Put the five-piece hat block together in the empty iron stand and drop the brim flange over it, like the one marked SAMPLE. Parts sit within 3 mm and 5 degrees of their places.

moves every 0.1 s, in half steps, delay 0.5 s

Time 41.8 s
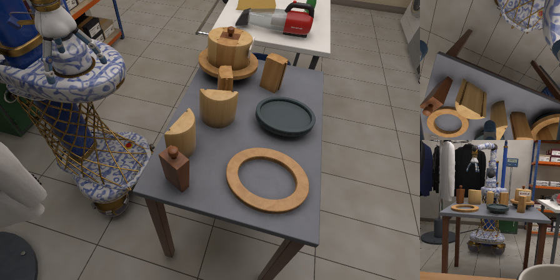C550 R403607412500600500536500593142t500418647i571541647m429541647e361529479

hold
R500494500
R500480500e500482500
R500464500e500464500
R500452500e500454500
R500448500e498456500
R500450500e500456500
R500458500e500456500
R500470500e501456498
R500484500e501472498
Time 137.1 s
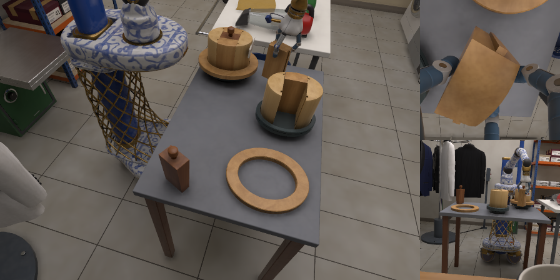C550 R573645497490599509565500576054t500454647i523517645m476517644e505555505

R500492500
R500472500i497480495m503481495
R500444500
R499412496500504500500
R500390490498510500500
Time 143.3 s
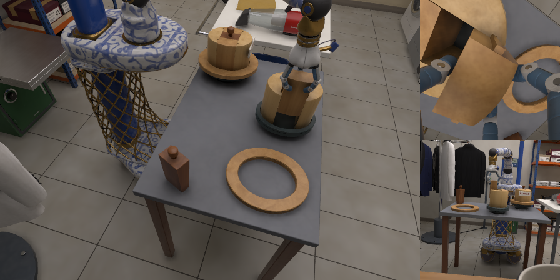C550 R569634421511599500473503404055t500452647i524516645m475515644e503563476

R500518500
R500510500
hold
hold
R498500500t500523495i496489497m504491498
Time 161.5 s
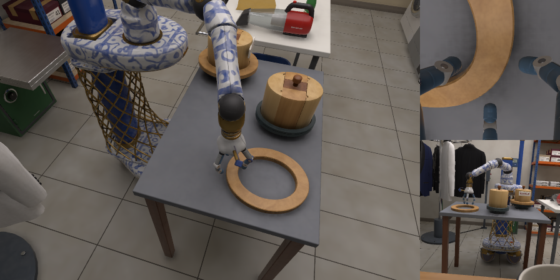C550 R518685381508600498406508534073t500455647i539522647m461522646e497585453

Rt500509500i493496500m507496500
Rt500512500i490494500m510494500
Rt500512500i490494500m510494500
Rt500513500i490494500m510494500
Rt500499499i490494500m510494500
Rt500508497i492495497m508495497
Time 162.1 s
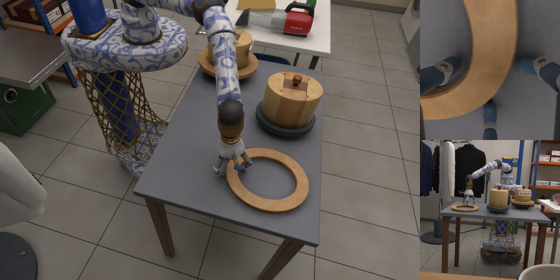C550 R518689381508600498406509534073t500456647i538522647m462522647e497589452

Rt500524490i478485488m522486488
Rt500537482i467479476m533479476
Rt500540478i468476474m532476474
Ri477475480m523475480
R500496500t500538480i487473485m514473485
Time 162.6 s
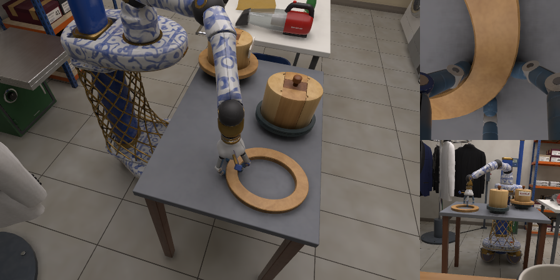C550 R518689381509600498406509534048t500467648i527516647m474516647e497589452

R500490500i490473487m511473486
R500482500t500538479i491472487m510472486
R500472500
R500454500t500539479i493472488m508472487
R500436500t500540478i494472488m506472487
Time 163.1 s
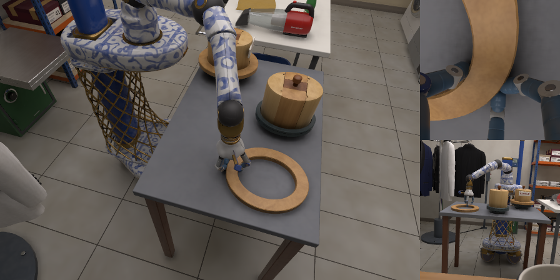C550 R518689381508600498406509534030t500467647i507516640m493516640e496589452

R502410500i495472489m505471488e500446518
R501388498i496472489m504471489e499440521
R501376498i497472490m502471490
R500376498i498472491m501471490
R500382498i499471490
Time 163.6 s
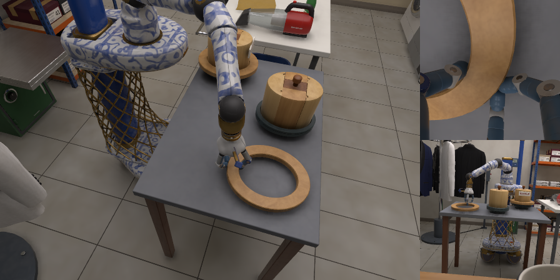C550 R517684381508600498406508534029t500466647i508515640m493515640e497585453

R500390500
R500414500
R502442500
R500470500t500543477i499472491m500471491
R500488500
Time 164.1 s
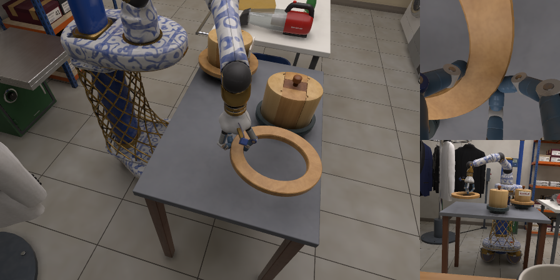C550 R518656381508600498406508534028t500464647i508513640m493513640e496570458

hold
R500498498499500496500
hold
R500494500
R500480500
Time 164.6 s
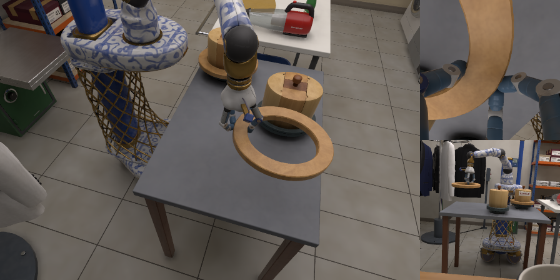C550 R518637381508600498406508534028t500464647i508513640m493513640e493561460

R500462500499500496500
R500446500
R500438500
R502444500
R500460500t500543475i500472491m499471491
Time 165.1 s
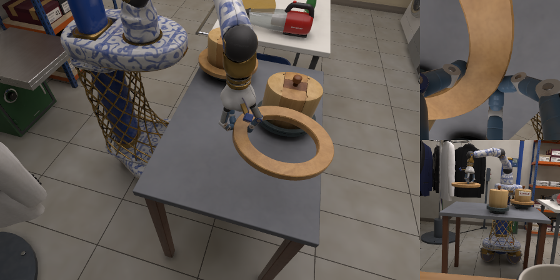C550 R517636381508600498406508534028t500464647i508513641m493513640e493561460

R500478500
hold
hold
hold
B500503500
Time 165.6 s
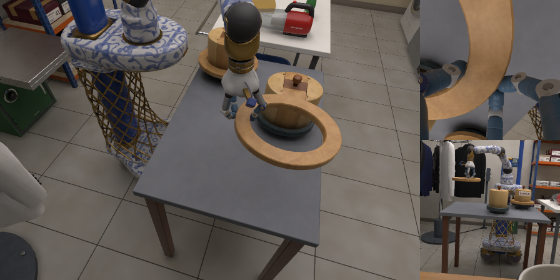C550 R518624381508600498406509534028t500464647i508513641m493513641e490557460

R500496500497500497500 B501512500
R500496502 B501525499
B501537499
B500545499
B501549499
B501550499
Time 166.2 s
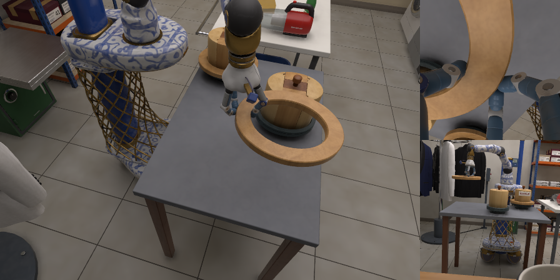C550 R518622381508600498406509534028t500464647i508513641m493513641e490556460

B501545499
B500538499
B500526500
B500514500
hold
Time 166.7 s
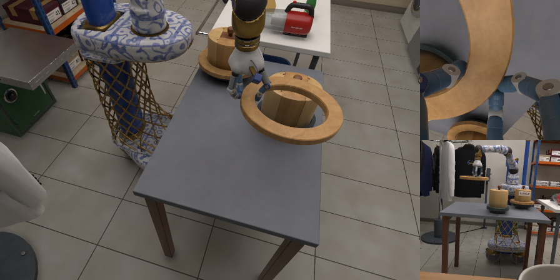C550 R523622400509600497406509534028t500464647i508513641m493513641e495556479

hold
hold
hold
hold
hold
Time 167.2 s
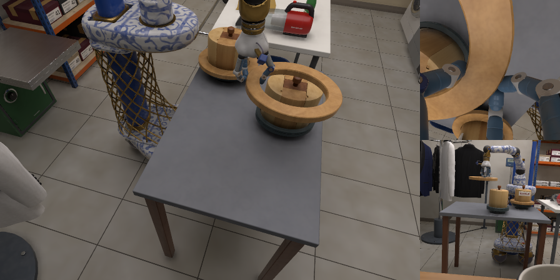C550 R528621416509600497406509534028t500464647i508513641m493513641e500556495

R510496524500498498500
R525496552500498500500
R543494582499496502500
R549494599499496504500
R553498607501494504500
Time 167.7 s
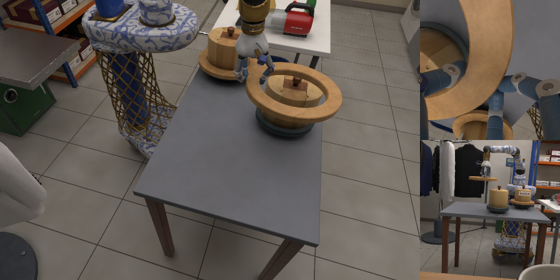C550 R528622416509600497406509534028t500464647i508513641m493513641e500556496

R549506601501494504500
R534522570
R516534533500498500500
R504524509
Re509510502
